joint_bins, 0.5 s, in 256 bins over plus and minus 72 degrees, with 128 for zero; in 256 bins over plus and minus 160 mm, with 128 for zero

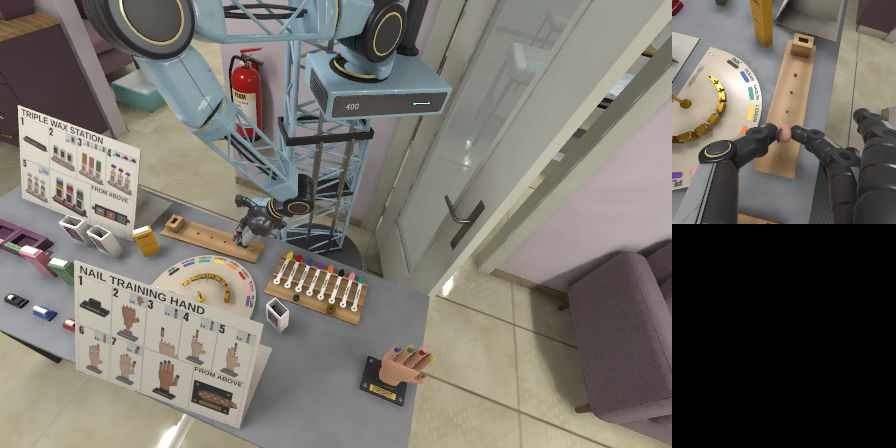R joints 69 78 19 136 48 -73 102, 193 -362 95, -30 -55 -78, -91 41 6, 14, tips 0 -19 175, 30 98 175, 0 18 177, -30 100 175. Torso joints 799. Base. Camera 819 -395 884, -57 33 -76, 33 93 15

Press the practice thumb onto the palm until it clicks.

120 117 143 136 149 125 127 0 128 128 128 128 128 128 128 128 128 128 128 128 127 128 128 128
